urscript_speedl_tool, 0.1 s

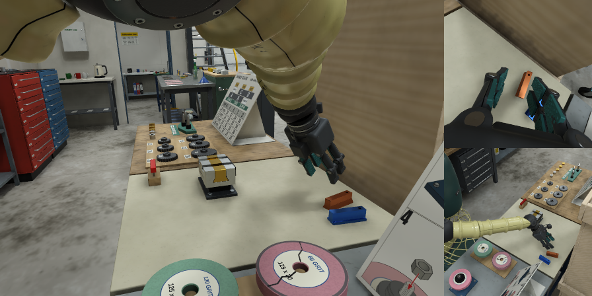R 231 260 641, 45 81 36, 62 1 -79, 50. Camera 357, -1 30 95, 100 3 0

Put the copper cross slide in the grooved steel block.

speedl(in_tool([0.050, 0.069, 0.081, -0.22, 0.01, 0.32]), a=5)
rq_move(142)
